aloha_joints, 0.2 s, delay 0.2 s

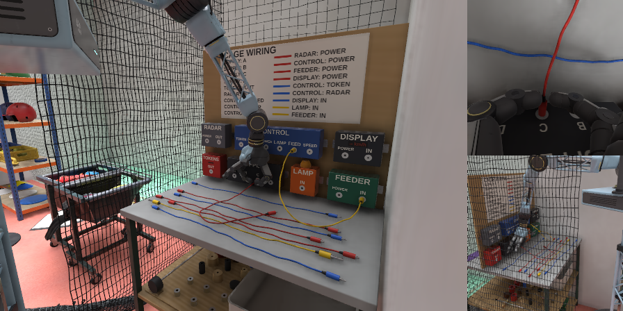R joints -47 78 -24 82 -107 -30 28, 693 413 44, 6 19 -98, -61 79 11, 9, tips 0 -17 157, 30 125 156, 0 16 159, -30 125 156. Torso joints 793. Base. Camera 227 -479 390, 38 90 -22, 92 -39 0
[-0.813, 1.365, -0.417, 1.433, -1.862, -0.527, 0.494, 0.06, 0.000, -0.017, 0.157, 0.030, 0.125, 0.156, 0.000, 0.016, 0.159, -0.030, 0.125, 0.156, 0.793, 0.000, 0.000, 0.000]

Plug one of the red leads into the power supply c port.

[-0.812, 1.356, -0.417, 1.443, -1.862, -0.527, 0.487, 0.09, 0.000, -0.019, 0.158, 0.030, 0.125, 0.156, 0.000, 0.017, 0.160, -0.030, 0.125, 0.157, 0.793, 0.000, 0.000, 0.000]
